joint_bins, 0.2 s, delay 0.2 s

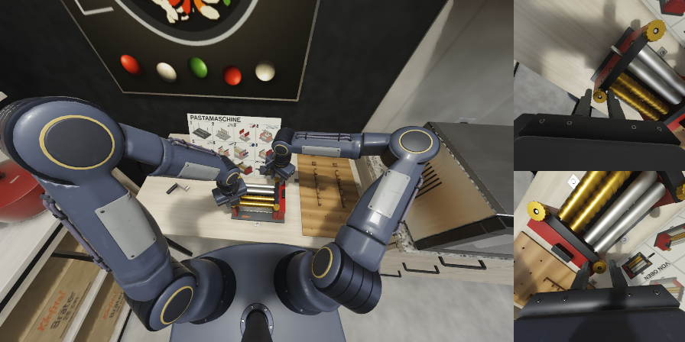R joints 28 55 62 108 -69 75 -66, 430 -115 976, 0 0 -100, 74 67 0, 35. L joints -31 31 -4 125 -27 37 74, 329 70 975, 0 0 -100, 39 -92 0, 28. Torso joints 592. Base. Head -3 55. Camera 45 -5 1595, 57 -3 -82, -6 -100 0

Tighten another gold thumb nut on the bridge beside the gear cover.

129 128 128 128 128 128 126 43 127 129 128 127 129 128 130 43 128 128 128 128 128 128
